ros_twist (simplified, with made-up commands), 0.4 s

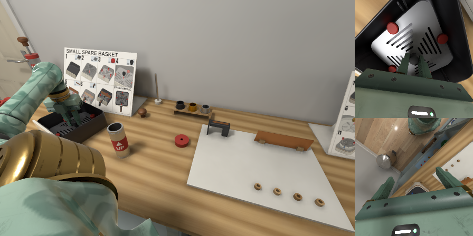R 347 -222 349, 0 0 -100, 0 100 0, 110. L 111 737 43, 0 0 -100, 88 -47 0, 23. Base. Head 52 37. Camera 144 67 449, 49 62 -61, 78 -62 0

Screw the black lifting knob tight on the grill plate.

right_twist: {linear: {x: 0.000, y: 0.000, z: 0.000}, angular: {x: 0.00, y: 0.00, z: 0.00}}
right_gripper: {position: 0.110}
left_twist: {linear: {x: -0.002, y: -0.001, z: 0.012}, angular: {x: 0.00, y: 0.00, z: -0.31}}
left_gripper: {position: 0.000}
cmd_vel: {linear: {x: 0.000, y: 0.000}, angular: {z: 0.000}}
head: {pan: 0.00, tilt: 0.00}
